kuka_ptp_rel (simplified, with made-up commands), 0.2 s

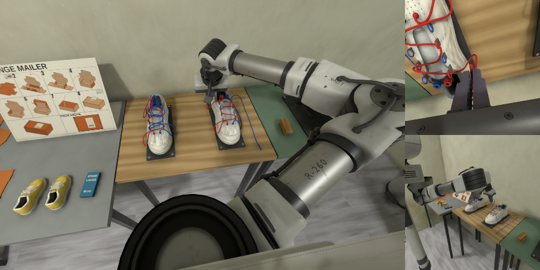R joints 72 107 -92 113 -91 68 -132, 754 -125 162, 33 -4 -94, 8 100 -2, 4. Torso joints 614. Base. Head -9 54. Camera 242 -12 617, 59 -10 -80, -16 -99 0

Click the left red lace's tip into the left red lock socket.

PTP_REL {A1 5.11, A2 -1.13, A3 -0.46, A4 4.26, A5 -13.60, A6 -8.31, A7 6.00}
GRIP(0.0)
